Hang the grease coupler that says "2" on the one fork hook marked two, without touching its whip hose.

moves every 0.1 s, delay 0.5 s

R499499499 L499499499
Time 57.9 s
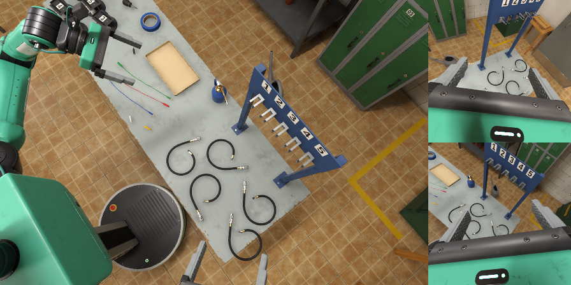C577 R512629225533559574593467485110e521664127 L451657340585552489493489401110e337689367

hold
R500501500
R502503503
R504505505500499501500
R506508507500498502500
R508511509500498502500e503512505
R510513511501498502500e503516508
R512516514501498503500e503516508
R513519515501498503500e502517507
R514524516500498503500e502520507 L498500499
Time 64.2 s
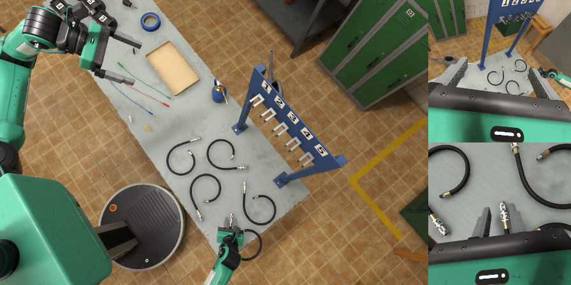C577 R524812230509578562599500486032e467747121 L451657340585552489493489401110e337689367

hold
hold
R500499499
hold
hold
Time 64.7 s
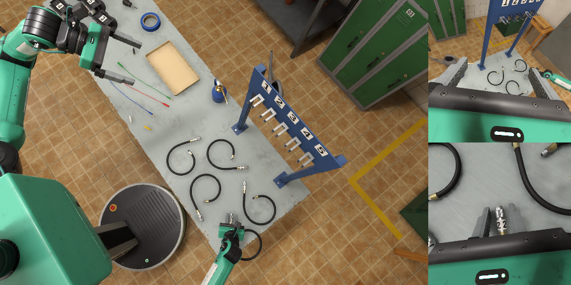C577 R525819233509578562599500486032e468750126 L450657340585552489493489401110e337689367

hold
R499499499500500500468
hold
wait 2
R500496499
R500489499
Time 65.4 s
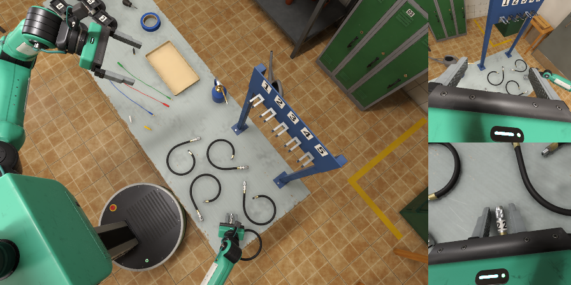C577 R525819233509578562599500486019e467750126 L450657340585552489493489401110e337689367

R500478499
R499468500
R499458500
R499449500e508489490
R500443499502500500500e508488488
R500442500504500499500
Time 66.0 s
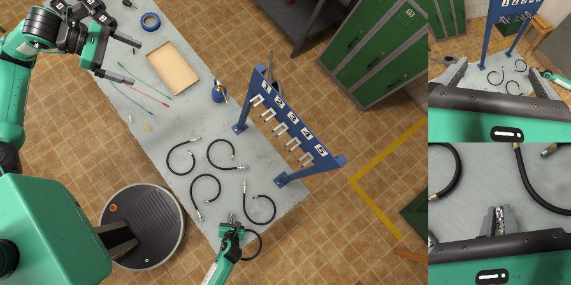C577 R525817233509578562599500486015e468749125 L451657340585552489493489401110e337689367

R500442500508501497500
R501441501512503496500
R502440503515504495500
R503439504516504495500
R503439507517504495500
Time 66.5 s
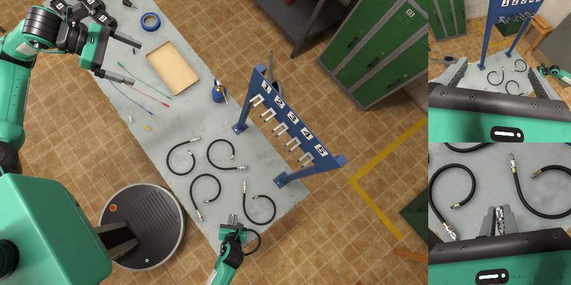C577 R525792233509577563599500486015e472743118 L450657340585552489493489401110e337689367

R504440509517504494500
R505441512517504494500
R506441514518504494500
R507441518518504494500
R509442521518505494500
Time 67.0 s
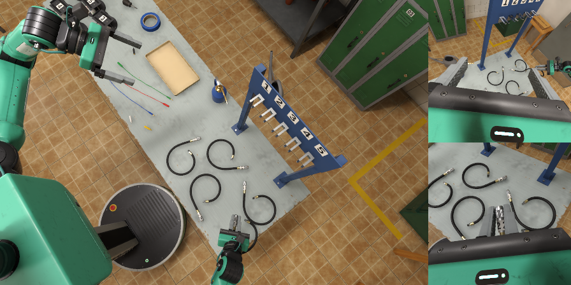C577 R526761234519559578598496479015e469739111 L450657340585552489493489401110e337689367

R510444525518505494500
R511447528518505494500
R511449531518504493500
R510453534519504493500
R508455537519505494500
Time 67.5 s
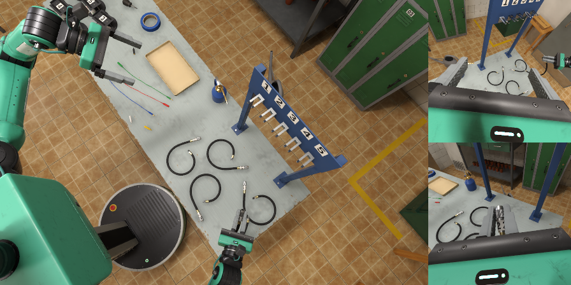C577 R530730242530530591595494471015e468745118 L450657340585552489493489401110e337689367

R505459539518505494500
R502462542518505494500
R500467544519505494500
R497472544518504494500
R495477543517504494500
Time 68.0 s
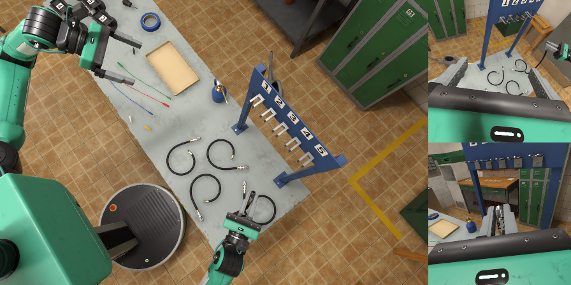C577 R536704259539495592592494461015e470757146 L451657340585552489493489401110e337689367

R494482540515504495500
R493487536513504496500
R493490531510502497500
R494493527507501498500
R495495523504501499500
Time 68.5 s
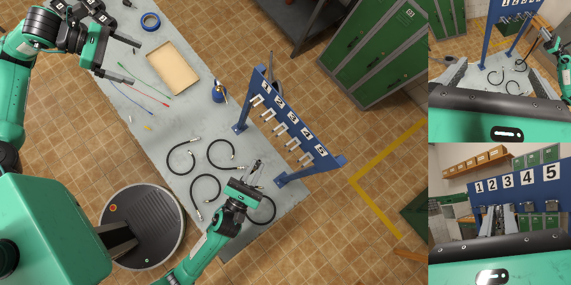C577 R537687283544462582588499452015e466762180 L450657340585552489493489401110e337689367

R496496519502501499500
R496496514
R497497509
R498498504
hold
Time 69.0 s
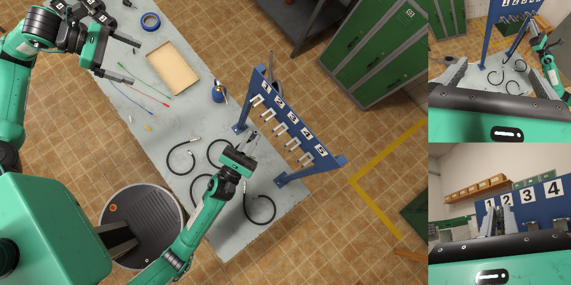C577 R534681301545445571586503449015e464759196 L450657340585552489493489401110e337689367

R500499499
hold
hold
hold
hold
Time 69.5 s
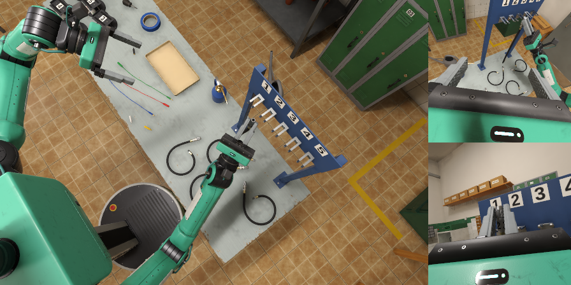C577 R532680308545444570585503448015e464758201 L450657340585552489493489401110e337689367

R500498497
hold
hold
hold
hold
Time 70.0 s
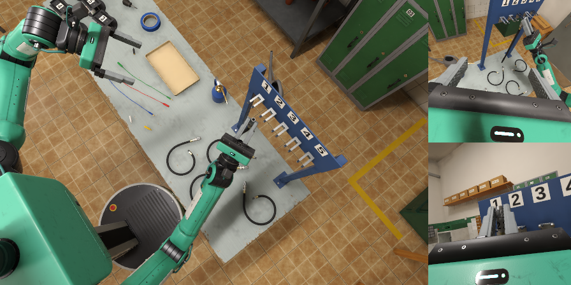C577 R532680308545444570585503448015e464758201 L450657340585552489493489401110e337689367

hold
hold
hold
hold
hold
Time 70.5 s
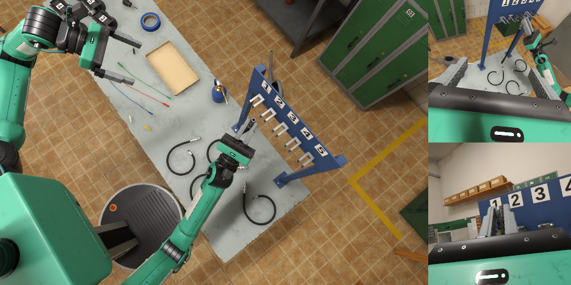C577 R532680308545444570585503448015e464758201 L450657340585552489493489401110e337689367

hold
hold
hold
hold
hold
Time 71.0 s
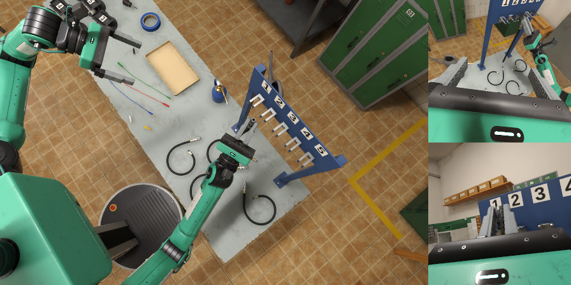C577 R532680308545444570585503448015e464758201 L450657340585552489493489401110e337689367

hold
hold
hold
hold
hold
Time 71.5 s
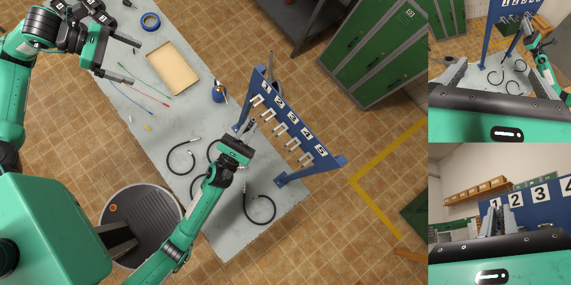C577 R532680308545444570585503448015e464758201 L450657340585552489493489401110e337689367

hold
hold
hold
hold
hold
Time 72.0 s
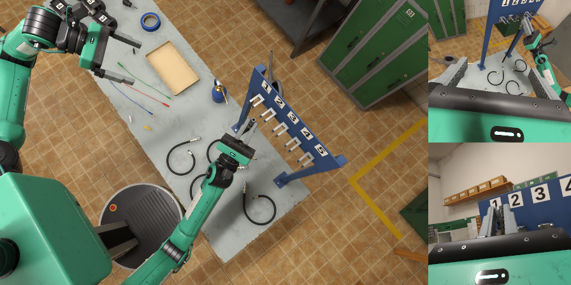C577 R532680308545444570585503448015e464758201 L450657340585552489493489401110e337689367

hold
hold
R504497499
R509496501
R514497505501500500500
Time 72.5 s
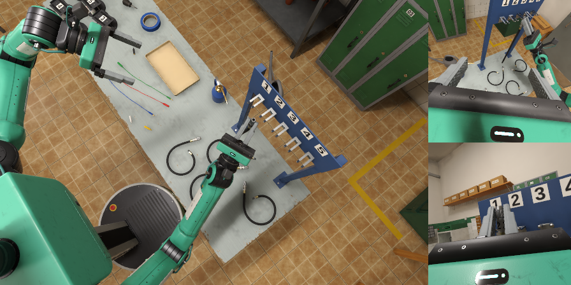C577 R532680308545444570585503448015e464758201 L450657340585552489493489401110e337689367

R517498507
R516498507
R512498506
R510499506
R510499506
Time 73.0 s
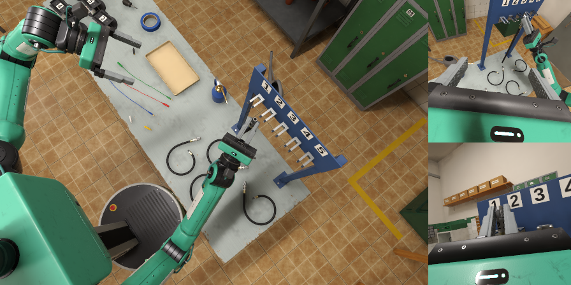C577 R535679308545444570585503448015e468756201 L450657340585552489493489401110e337689367

R509500505
R508501504
R505502502
R502503501
R500503499
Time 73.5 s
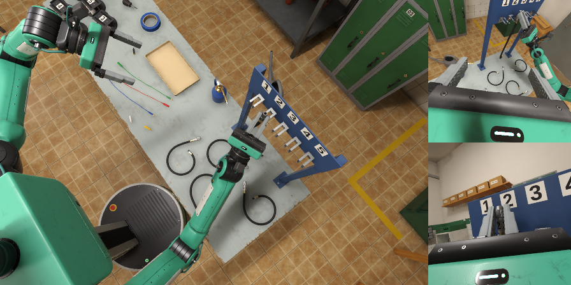C577 R542679313545444570585503448015e475752203 L450657340585552489493489401110e337689367

R499503498
R499502498
hold
R500501499
hold
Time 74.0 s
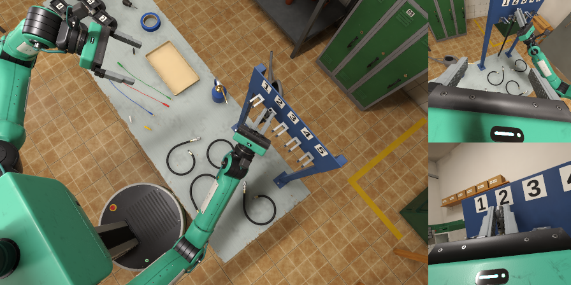C577 R545681315545444570585503448015e478751203 L450657340585552489493489401110e337689367

hold
R500499498500500500500
hold
hold
hold
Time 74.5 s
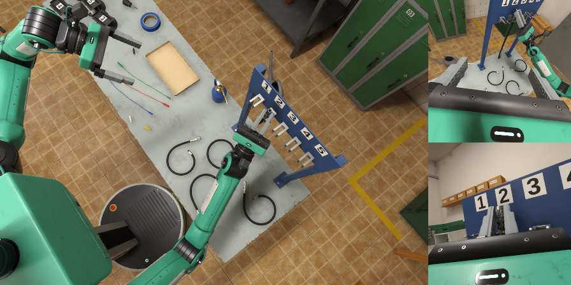C577 R545681315545443569585503448015e479751202 L450657340585552489493489401110e337689367

hold
hold
hold
hold
hold
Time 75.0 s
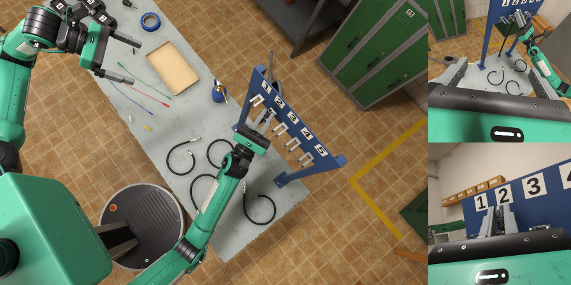C577 R545681315545443569585503448015e479751202 L450657340585552489493489401110e337689367

R500499498500500500511
hold
hold
hold
R498499496
